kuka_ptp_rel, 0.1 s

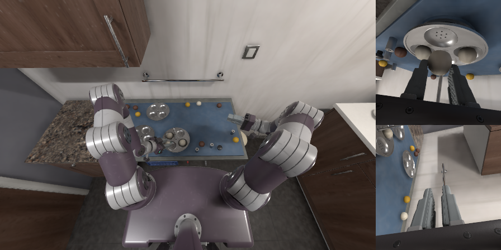R joints 42 33 52 73 -109 -93 110, 432 -239 1152, 39 92 -7, 2 7 100, 16. L joints 19 46 27 133 -49 -60 -28, 344 131 998, 47 -52 -71, 74 68 -1, 34. Torso joints 870. Base. Head 0 57. Camera 12 -1 1732, 54 0 -84, 0 -100 0

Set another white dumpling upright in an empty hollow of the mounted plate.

L: PTP_REL {A1 -1.03, A2 1.14, A3 0.30, A4 -1.21, A5 0.83, A6 -0.51, A7 0.17}
L: GRIP(33.0)
